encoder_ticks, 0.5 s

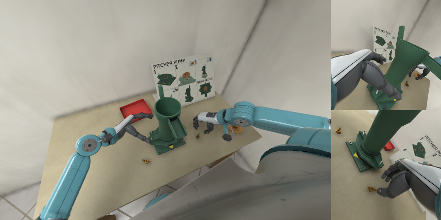R joints -41 66 16 133 43 -42 19, 324 -339 91, 0 0 -100, 93 36 0, 30, tips 15 24 124, 24 69 126, 6 70 125. L joints 26 12 -39 100 68 -50 25, 402 -98 171, -41 -80 -44, -88 47 -4, 96, tips 15 12 123, 24 -106 124, 6 -106 125. Torso joints 320. Base. Head -28 50. Camera 132 -36 611, 57 -30 -77, -46 -89 0
1582,2803,2226,3560,2533,1568,2265,30,15,24,124,24,69,126,6,70,125,2342,2187,1608,3181,2825,1479,2333,96,15,12,123,24,-106,124,6,-106,125,320,0,0,2048,1734,2619

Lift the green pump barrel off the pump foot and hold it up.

1583,2802,2225,3559,2533,1569,2264,31,15,24,124,24,69,126,6,70,125,2388,2142,1509,3078,2978,1660,2335,96,15,12,123,24,-106,124,6,-107,125,321,0,0,2048,1735,2619
